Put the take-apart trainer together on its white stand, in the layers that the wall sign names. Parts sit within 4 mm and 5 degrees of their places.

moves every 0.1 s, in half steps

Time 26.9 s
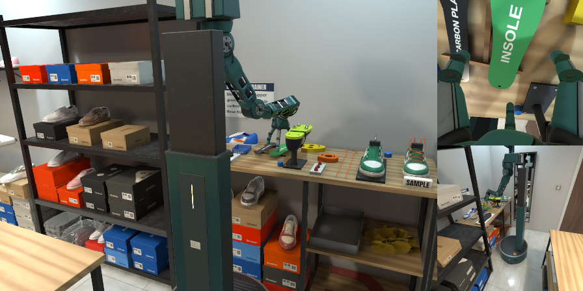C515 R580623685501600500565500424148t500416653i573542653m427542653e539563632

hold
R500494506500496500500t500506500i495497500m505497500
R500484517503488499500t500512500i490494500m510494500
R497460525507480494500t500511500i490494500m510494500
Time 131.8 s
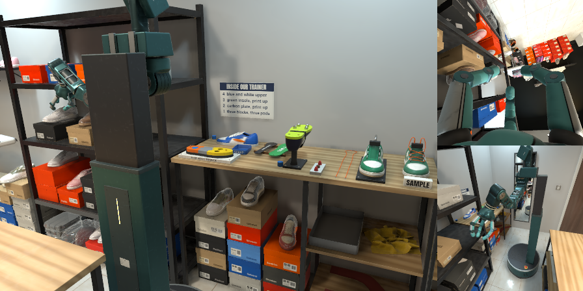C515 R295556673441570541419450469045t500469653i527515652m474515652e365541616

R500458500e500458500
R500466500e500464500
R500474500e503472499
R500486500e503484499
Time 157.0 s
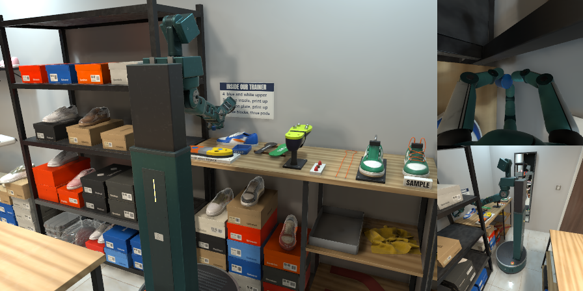C515 R488615788476561575573461555021t500478652i510506648m480512652e491578693

R500464500e500462500
R500464500e500464500
R500464500e500464500
R500464500e500464500
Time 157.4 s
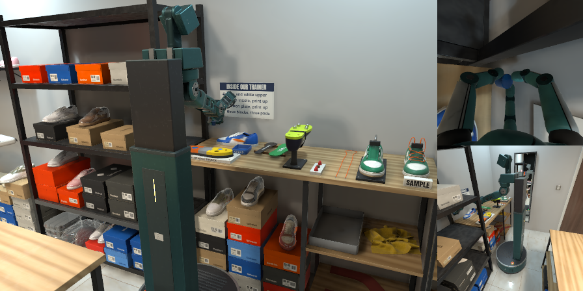C515 R488607788476561575573461555021t500478652i510506648m480512652e491570693

R500464500e500464500
R500462500e500464500
R500466500e500466500
R500466500e500466500
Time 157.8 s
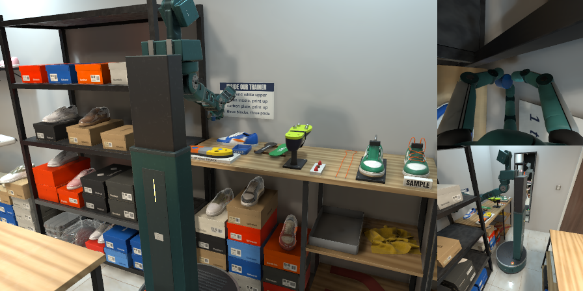C515 R488599788476561575573461555021t500478652i510506648m480512652e491562693

R500464500e500466500
R500468500e498466499
R500468500e498464499
R500464500e498464499
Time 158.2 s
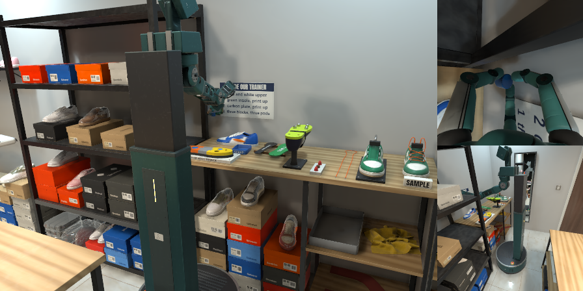C515 R488592789476561575573461555021t500478652i510506648m480512652e491555693

R501464498e500466500
R500466500e500466500
R500468500e500466500
R500466500e498466499
